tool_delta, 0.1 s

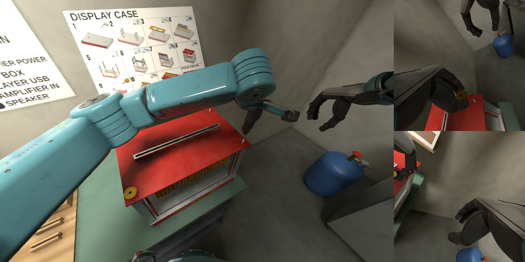R 361 273 318, 0 100 0, 0 0 100, 36, tips 15 21 124, 21 72 125, 4 72 126. L 160 300 321, 0 100 0, -51 0 -86, 22, tips 14 -27 124, 21 -64 125, 4 -65 125. Base. Head 0 45. Camera 644, 0 70 71, 100 0 0

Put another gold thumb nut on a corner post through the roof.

R499500500t500500500i500499500m500500500 L500500500500500500485t501486496i500508498m500506498 E501500
